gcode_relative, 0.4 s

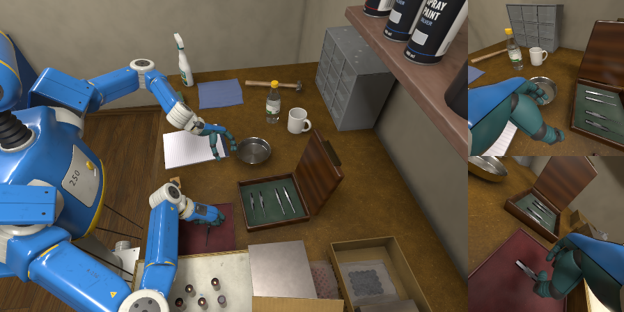R 470 -114 41, 0 0 -100, 98 -20 0, 14, tips 17 26 106, 17 67 107, 6 44 75. L 570 112 140, 25 -57 -78, -76 -62 21, 70, tips 15 -4 125, 21 -89 125, 4 -89 125. Base. Camera 526 -546 892, 7 64 -76, 98 -17 -6

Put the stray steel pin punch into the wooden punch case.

T1 G91 G1 X-5.6 Y9.6 Z-27.9 A0.2 B-0.6 C0.0 S14.0
T2 G91 G1 X0.0 Y0.0 Z0.0 A0.0 B0.0 C0.0 S69.8
